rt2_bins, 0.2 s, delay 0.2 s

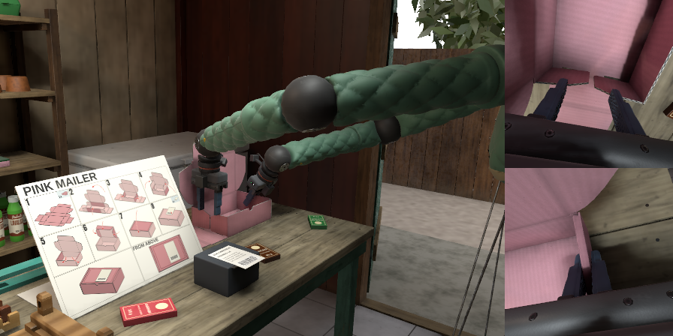R 887 189 42, 56 -4 -82, -7 -100 0, 9. L 885 412 77, 2 0 -100, -100 9 -2, 58. Base. Camera 24 1490 538, 53 -81 -23, -83 -55 2

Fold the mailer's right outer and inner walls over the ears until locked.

0 128 128 123 128 128 127 238 128 130 137 127 127 130 112 128 128 128
